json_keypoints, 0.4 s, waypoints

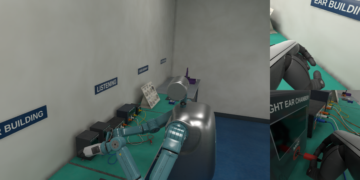R 638 -129 854, 54 -3 -84, -4 -100 0, 2, tips 17 35 106, 18 58 107, 6 45 63. L 525 381 1091, 73 -42 -54, -50 -87 0, 7, tips 17 -31 106, 18 -63 108, 6 -44 74. Base. Camera -82 1181 1710, 35 -90 -26, -93 -37 1
{"right": {"points": [572.9, -125.7, 954.9, 638.6, -117.9, 854.3, 637.7, -139.4, 854.3], "thumb": [17.3, 34.7, 105.8], "index": [18.4, 57.6, 107.3], "middle": [6.4, 44.9, 62.7]}, "left": {"points": [437.6, 431.3, 1156.7, 517.9, 369.1, 1091.3, 531.4, 392.4, 1091.3], "thumb": [17.4, -31.4, 106.1], "index": [18.0, -63.0, 107.6], "middle": [6.5, -43.7, 74.2]}, "base": [0.0, 0.0, 0.000]}

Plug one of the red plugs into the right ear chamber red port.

{"right": {"points": [593.8, -125.0, 955.0, 659.6, -117.7, 854.4, 658.8, -137.7, 854.4], "thumb": [20.3, 51.5, 97.1], "index": [21.9, 41.7, 97.8], "middle": [6.4, 44.6, 63.2]}, "left": {"points": [438.0, 431.4, 1156.3, 518.2, 369.0, 1090.9, 531.9, 392.7, 1090.9], "thumb": [17.3, -31.8, 106.1], "index": [17.5, -62.5, 107.9], "middle": [6.5, -43.8, 74.4]}, "base": [0.1, -0.1, 0.000]}
